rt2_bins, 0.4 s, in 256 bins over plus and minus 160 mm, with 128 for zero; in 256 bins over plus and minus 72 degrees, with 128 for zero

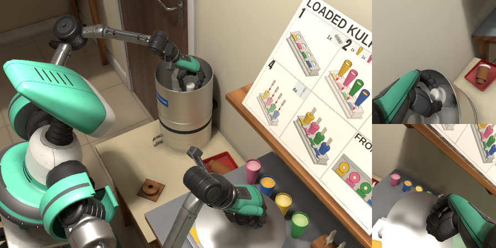R 455 -461 1024, 0 0 -100, 99 -16 0, 25, tips 15 26 124, 21 66 125, 4 66 125, -12 61 122, -28 63 109. L 634 130 897, -1 -1 -100, -97 26 1, 32, tips 16 -24 125, 24 -70 125, 7 -70 125, -10 -40 61, -21 -40 56. Base. Camera 113 -866 1887, 31 61 -73, 88 -47 -2

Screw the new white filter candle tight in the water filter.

0 128 128 128 128 128 128 229 128 128 128 128 128 128 128 128 128 128 128 128 128 128 128 128 129 128 129 127 209 172 127 128 128 128 129 128 128 128 128 128 127 130 128 128 130 128 128 128
